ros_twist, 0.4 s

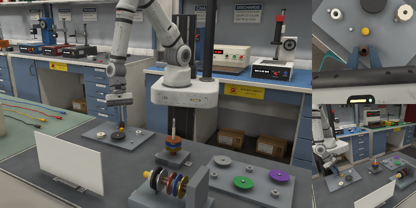R 447 -169 36, 36 21 -91, 48 -87 -1, 21. Base. Camera 1400 225 466, -92 -23 -32, -25 97 0

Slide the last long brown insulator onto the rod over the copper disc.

twist: {linear: {x: 0.000, y: 0.001, z: 0.024}, angular: {x: 0.00, y: 0.00, z: 0.00}}
gripper: {position: 0.014}
cmd_vel: {linear: {x: 0.000, y: 0.000}, angular: {z: 0.000}}
